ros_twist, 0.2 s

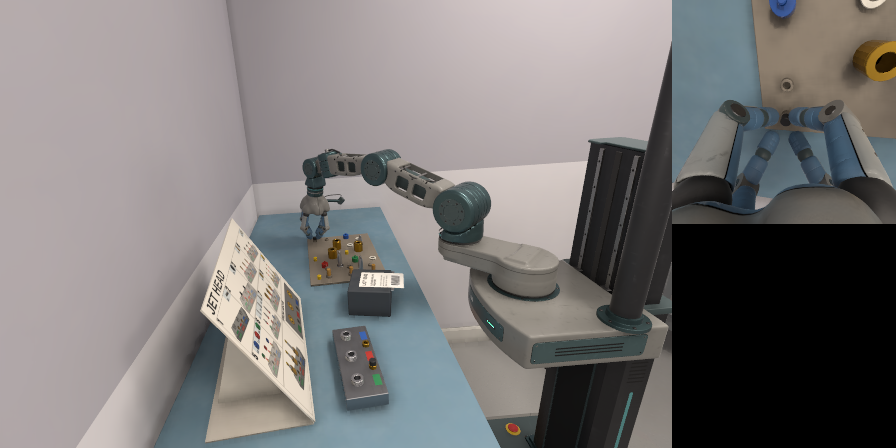R 571 -544 44, 10 -11 -99, 67 75 -2, 24, tips 0 -21 158, 21 0 157, 0 22 157, -21 0 158. Base. Camera 521 764 568, -2 -94 -35, -100 5 -6

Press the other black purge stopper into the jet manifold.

twist: {linear: {x: -0.001, y: 0.000, z: -0.051}, angular: {x: 0.01, y: 0.01, z: 0.00}}
gripper: {position: 0.024}
thumb: {thumb_x: 0.000, thumb_y: 0.000, thumb_z: 0.000}
index: {index_x: 0.000, index_y: 0.000, index_z: 0.000}
middle: {middle_x: 0.000, middle_y: 0.000, middle_z: 0.000}
ring: {ring_x: 0.000, ring_y: 0.000, ring_z: 0.000}
cmd_vel: {linear: {x: 0.000, y: 0.000}, angular: {z: 0.00}}
